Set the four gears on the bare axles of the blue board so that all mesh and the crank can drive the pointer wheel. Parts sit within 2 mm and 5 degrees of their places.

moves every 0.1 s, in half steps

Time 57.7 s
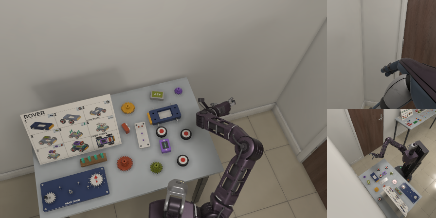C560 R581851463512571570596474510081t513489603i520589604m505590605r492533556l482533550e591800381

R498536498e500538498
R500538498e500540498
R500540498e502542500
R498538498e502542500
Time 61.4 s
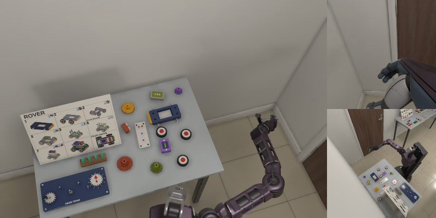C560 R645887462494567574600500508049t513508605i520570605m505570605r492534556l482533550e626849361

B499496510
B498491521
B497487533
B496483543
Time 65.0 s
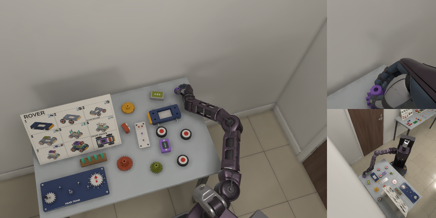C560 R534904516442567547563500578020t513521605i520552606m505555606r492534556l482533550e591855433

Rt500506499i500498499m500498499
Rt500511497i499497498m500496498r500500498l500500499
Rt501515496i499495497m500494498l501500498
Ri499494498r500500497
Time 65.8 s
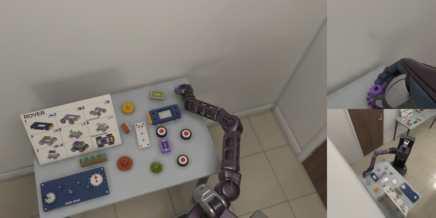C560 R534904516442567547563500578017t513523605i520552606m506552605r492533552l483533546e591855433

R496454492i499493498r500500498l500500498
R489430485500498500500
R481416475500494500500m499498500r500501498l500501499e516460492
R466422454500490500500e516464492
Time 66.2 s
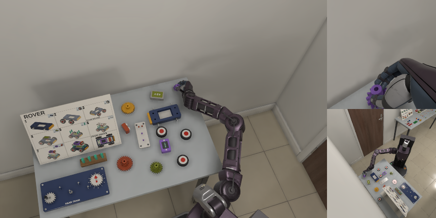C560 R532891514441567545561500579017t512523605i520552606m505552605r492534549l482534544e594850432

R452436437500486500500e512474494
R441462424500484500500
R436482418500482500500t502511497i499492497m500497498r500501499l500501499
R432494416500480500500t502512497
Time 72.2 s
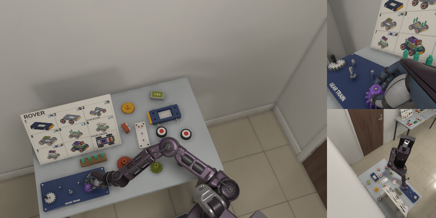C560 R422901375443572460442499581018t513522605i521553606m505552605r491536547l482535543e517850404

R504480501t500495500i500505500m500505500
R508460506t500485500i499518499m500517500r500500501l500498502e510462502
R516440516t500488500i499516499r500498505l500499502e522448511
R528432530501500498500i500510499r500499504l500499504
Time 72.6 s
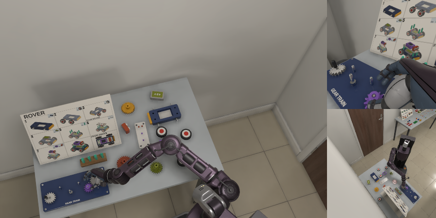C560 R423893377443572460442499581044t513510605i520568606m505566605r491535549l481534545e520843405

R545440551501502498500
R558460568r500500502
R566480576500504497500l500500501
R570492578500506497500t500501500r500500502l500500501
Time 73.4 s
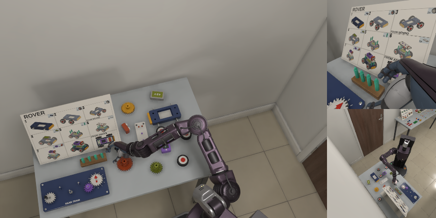C560 R448884406442574464447499585049t513508605i520571605m505570605r491534554l482534549e550835424

R562500568500506497500
R557500562500506497500
R543498547500506500500l500499501
R529498532
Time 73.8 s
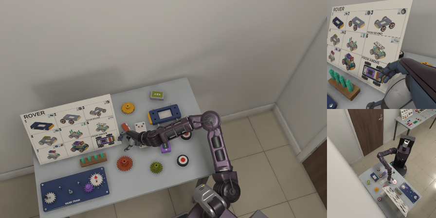C560 R462884423441574467452500588049t513508605i520571605m505570605r491534555l482533550e564835429

R514500515501502498500
Rl501500500
hold
hold
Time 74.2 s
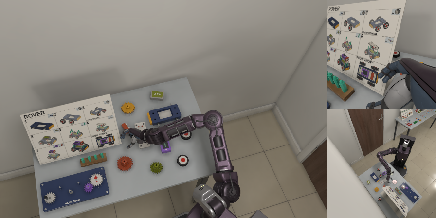C560 R464884425441574468453500588049t513508605i520571605m505570605r491534555l482533550e566835429

hold
hold
B497499500
B488495500
B475489500
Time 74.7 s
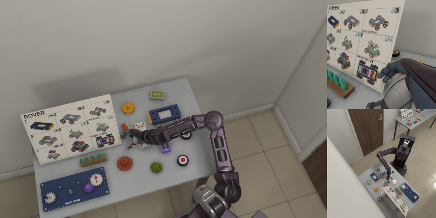C560 R467885424442575468452500588049t513508605i520571605m505570605r491534555l482533550e568835428

B462484500
B452480500
B446478500
B445477500
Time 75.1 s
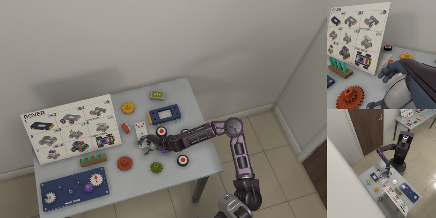C560 R490884415441574468453500588049t513508605i520571605m505570605r491534555l482533550e588835421

B447478499
B452480499
B459483500
B469487500
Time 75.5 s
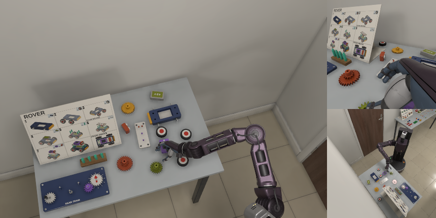C560 R510884408441574468453500588049t513508605i520571605m505570605r491534555l482533550e609835413

B482492500
hold
hold
hold
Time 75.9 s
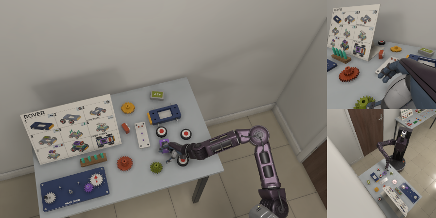C560 R512884407441574468453500588049t513508605i520571605m505570605r491534555l482533550e614835411

hold
hold
hold
hold
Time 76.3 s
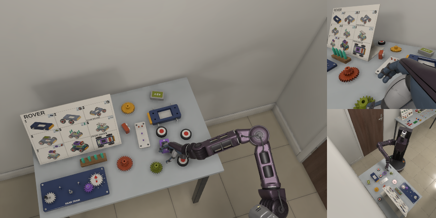C560 R512884407441574468453500588049t513508605i520571605m505570605r491534555l482533550e614835411

R489520492t500503500i500496500m500497500
R476544486t500504500i500495500m500495500
R468562483t500504500i500495500
R468564483t499504500i500495500m500495500
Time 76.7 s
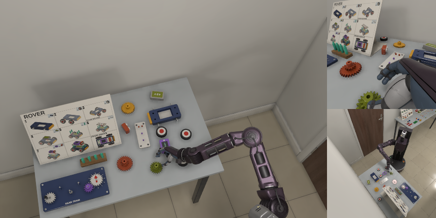C560 R507894404441575468453500588040t513512605i520565605m505565605r491534555l482533550e608841412

R473552483t499504500i500495500m500495500
R479534485t500504500i500495500m500495500
R486522488t500505500i500495500m500495500
R492512494t500505500i500495500m500495500
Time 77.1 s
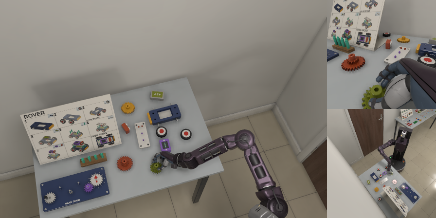C560 R503902402441574468453500588029t513517605i520559605m505559605r491534555l482533550e602848411

Rt500505500i500495500m500495500
R500500497t500505500i500495500m500495500
Rt500506500i500495500m500495500
Rt500503500i500495500m500495500
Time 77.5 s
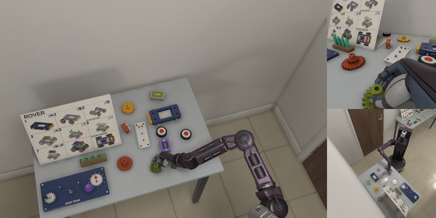C560 R503902402441574468453500588019t513522605i520554605m505554605r491534555l482533550e602849411

Rt500500499i500494500m500499500
Rt500506498i499498499m500499499
Rt501512498i499498499m500497499r500500499l500500499
Rt501516496i499497498m500495498r500500498l500500498
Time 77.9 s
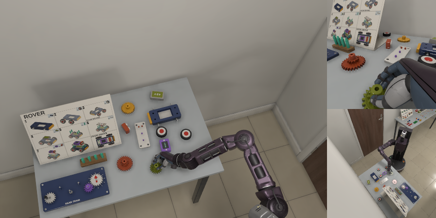C560 R503902402441574468453500588018t512522605i520552606m505553605r491534555l482533550e602849411

Ri499495498
R500500497i499494498m500493497r500500498l501500498
R500498497t501509498i499495499m500494498r500500498l501501498
R497484498500502500500r500500498
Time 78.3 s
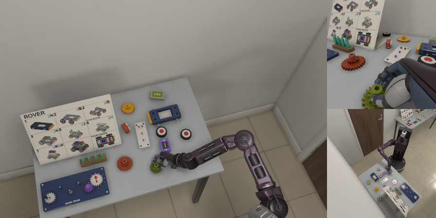C560 R503901402441574469453500588017t513524605i520553606m506553605r491534552l482534547e602848411

R497464498500504500500r500500498l500500498e499472494
R495442497502508501500m499496498r500500498l500500498e497458490
R494428498502510501500e496452488
R490428500502510501500r500501498l500501498e496452485
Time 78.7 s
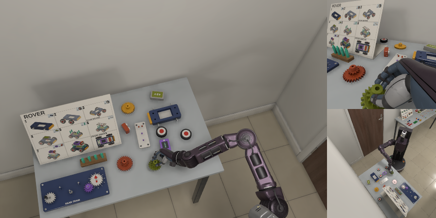C560 R502889402439574473458499591017t513523605i520553606m505553605r491534550l482534545e601841409

R486432502502512501500e492460484
R483448503503512500500e486472485
R483468503503510500500e482484487
R490484500500506500500r500501499e489490492
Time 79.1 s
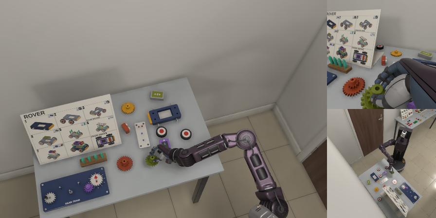C560 R498880403437575478465498594017t513523605i520553606m505553605r492535548l482534544e599834406

R496494499
hold
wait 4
R500500497
hold
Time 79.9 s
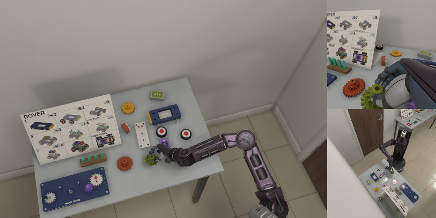C560 R498879404437574478466498594017t513523605i520553606m505552605r492536548l482534543e598834406

hold
hold
B502502501
B509507504
R498500496 B518515508
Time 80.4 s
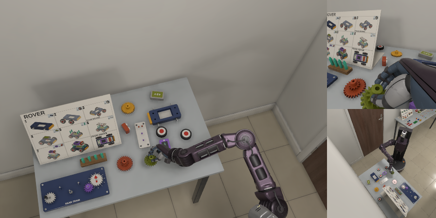C560 R496879403437574478465498594017t513523605i520553606m505552605r492536548l482534543e595834406

B527523512
B534530516
B541535519
B545539522
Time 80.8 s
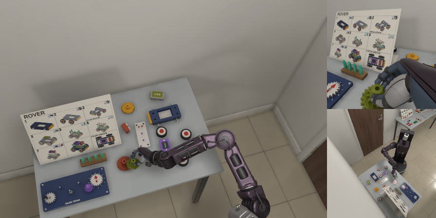C560 R472879398438574475461498592017t513523605i520553606m505552605r492536548l482534543e571834406

B547541523
B549543523
B548541522
B545539521
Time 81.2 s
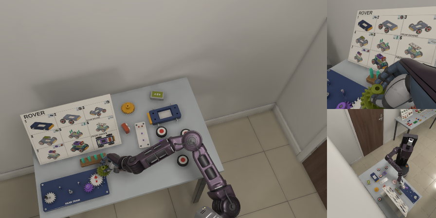C560 R441880390440574471456498590017t513523605i520553606m505552605r492536548l482534543e536834404

Rt500509498i499494498m500497499 B539534519
B534530517
B526523513
B517515508
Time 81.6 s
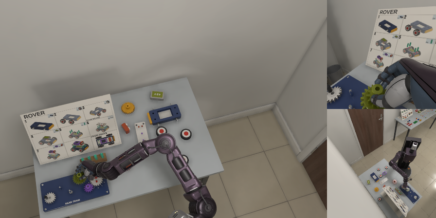C560 R412880381442575468450498587017t512523605i520552605m505553605r492536548l482534543e511833400

B508507504
hold
hold
hold
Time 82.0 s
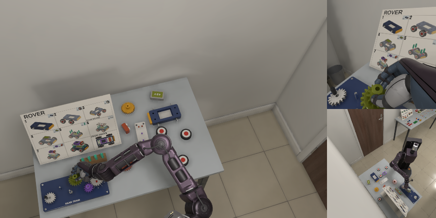C560 R410879380441574468450498586017t512523605i520552605m505553605r492536548l482534543e508833400

hold
hold
hold
hold
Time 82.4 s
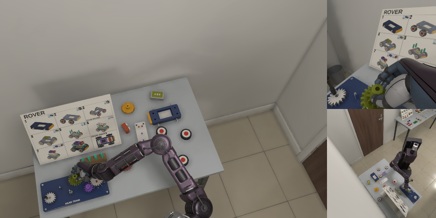C560 R409880380442574468450498586017t512523605i520552605m505553605r492536548l482534543e507834400

R500512497504500496500
R499526496509502492500
R499532496510502490500
R499530496509502492500
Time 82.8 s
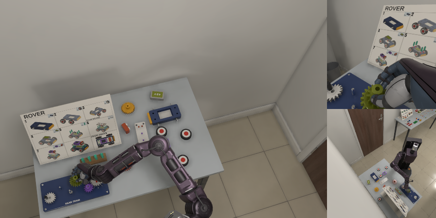C560 R409884379445579472450497587017t512523605i520552605m505553605r492536548l482534543e505834398

R499530496507502493500
R500530497506502494500
R501526496
R501520496
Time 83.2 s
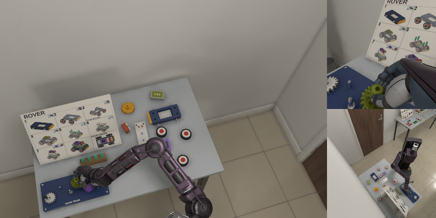C560 R409891379448582475451496587017t512523605i520552605m505553605r492536548l482534543e502837397

R501520499
R501522499
R500520497t502510497
R500518497
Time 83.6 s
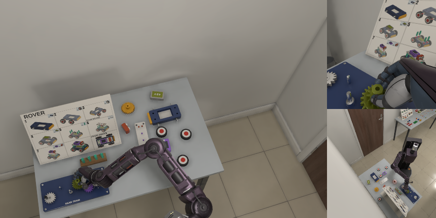C560 R409896379448582475451495587016t512523605i520552605m505553605r492536548l482534543e501840398

R500516497
R500512497
R500506497
hold
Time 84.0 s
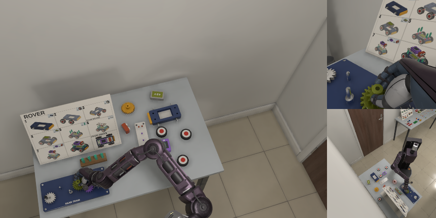C560 R409899379448582475451495587016t512523604i520552605m505552605r492536548l482534543e501842398

hold
Rt501507499i499496499m500498500
R500498497t500502500i500499500m500499500
R500496497t500499500i500501500m500501500
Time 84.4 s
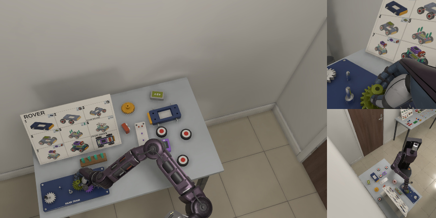C560 R409899379448582475451495587018t512522605i520553606m505553605r492536548l482534543e501842398

R501494499t500497500i500503500m500503500
R504478499t500495500i500505500m500506500
R511458503t500485500i500517500m500516500r500500502l500499502e518470504
R531442512499498501500t500488500i500515500r500500503l500499505e540460514
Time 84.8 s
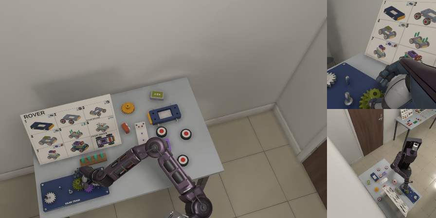C560 R410894380448582475451495587032t512516605i520560606m505560605r492536548l482534544e503839398

R554440523497498503500m500510500r500499504e563460527
R576454537497502503500r500500503
R592474544497502503500r500498503
R599490546497502503500r500498503l500500501
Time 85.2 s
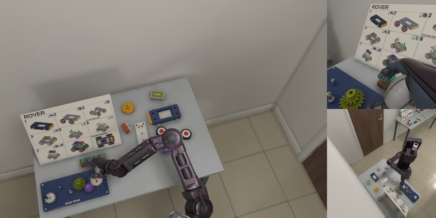C560 R428884389446580473452496587050t512508605i520571606m505570605r492534553l482533548e520833406

R600498547496504501500r500499503
R600502547496506501500
R602502549497508503500l501500501e619524521
R602502546497508503500e620538513
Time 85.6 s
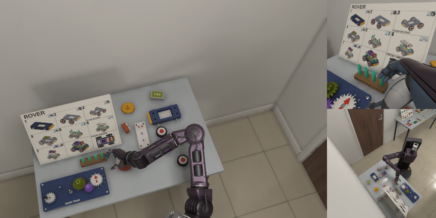C560 R450884400442578474456498590050t512508605i520571606m505570605r492534556l482533550e544838413

R600504544496510501500e623556508
R592512544496510501500l500499500e613560498
R580518539496510501500e599554489
R559520526499508501500
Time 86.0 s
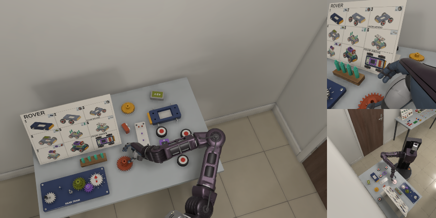C560 R469887409439576476463500593050t512508605i520571606m505570605r492534556l482533550e568850413

R539520517
R518514510500502500500
hold
hold
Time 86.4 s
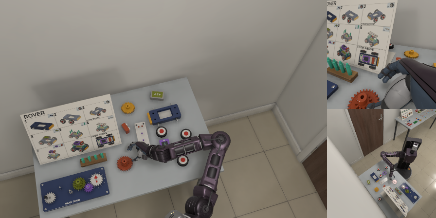C560 R472889411439575477464500593050t512508605i520571606m505570605r492534556l482532550e574854411

hold
hold
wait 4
R489512494t501504500i500496500m500495500
R476528490
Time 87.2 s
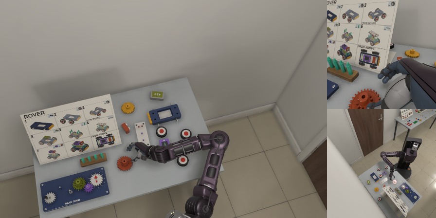C560 R472890410439575477464500593048t512508605i520570606m505569605r492534556l482532550e573853411

R469538488t500504500i500496500m500495500
R469540488t500504500i500495500m500495500
R473536487t500504500i500495500m500495500
R477530489t500504500i500494500m500495500
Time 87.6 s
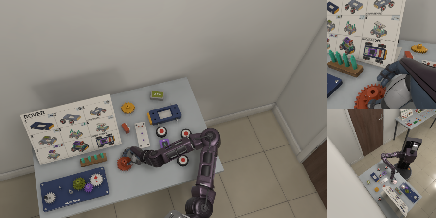C560 R465899408439575477464500593036t513514605i520563606m505562605r492534556l482532550e564853414

R484522493t500505500i500494500m500495500
R492514494t500505500i500494500m500495500
Rt500505500i500494500m500495500
Rt500505500i500493500m500495500
